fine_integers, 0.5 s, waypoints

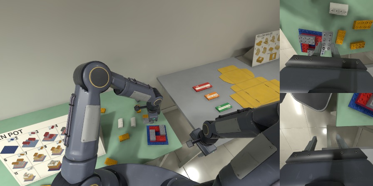R 290 -263 90, 0 0 -100, 86 50 0, 66. L 438 -21 88, 0 1 -100, 98 18 0, 30. Base. Camera 51 7 759, 67 7 -74, 10 -99 0
29012,-26344,9046,-15647,-27233,-38,6637,43798,-2073,8814,-20051,-24155,-94,3038,0,0,0

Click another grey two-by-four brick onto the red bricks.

29016,-26353,9039,-15649,-27236,-31,6637,41296,-6353,7580,-20900,-23465,-37,0,16,-4,-5
